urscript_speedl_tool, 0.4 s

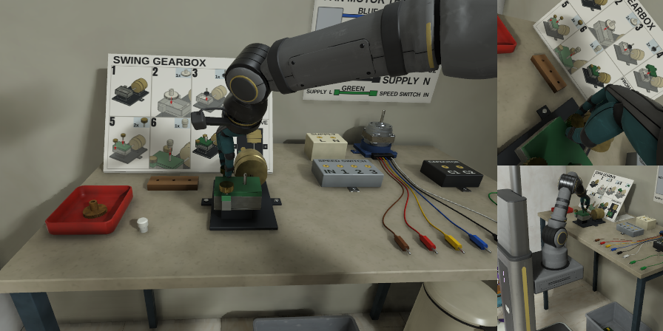R -33 242 497, 0 100 -2, -28 2 96, 9, tips 12 25 104, 14 56 105, 6 37 53. Base. Camera 1179, 2 42 91, 100 -4 0

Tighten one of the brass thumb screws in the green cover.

speedl(in_tool([-0.001, 0.001, -0.002, -0.01, 0.02, 2.08]), a=5)
rq_move(255)
set_thumb([0.000, 0.000, 0.000])
set_index([0.000, 0.000, 0.000])
set_middle([0.000, 0.000, 0.000])
set_base([0.000, 0.000, 0.000])
